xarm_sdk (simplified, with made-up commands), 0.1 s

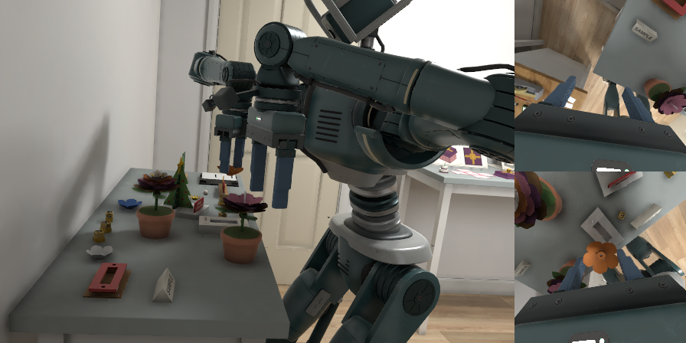R 291 -91 165, 0 -1 -100, -65 -76 0, 59. L 339 304 207, 0 1 -100, 4 -100 -1, 86. Base. Camera 564 918 367, -31 -93 -20, -95 30 9
right.set_servo_cartesian([291.4, -90.7, 165.1, 179.7, -0.4, -40.6])
right.set_gripper_position(455)
left.set_servo_cartesian([338.7, 303.8, 207.5, -179.5, 0.1, 2.1])
left.set_gripper_position(661)
base.move(0.0, 0.0, 0.0)

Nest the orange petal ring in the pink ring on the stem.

right.set_servo_cartesian([294.3, -38.3, 173.5, 180.2, -0.2, -41.5])
right.set_gripper_position(454)
left.set_servo_cartesian([338.7, 303.9, 207.4, -179.6, 0.1, 2.1])
base.move(-0.1, 0.0, 0.0)
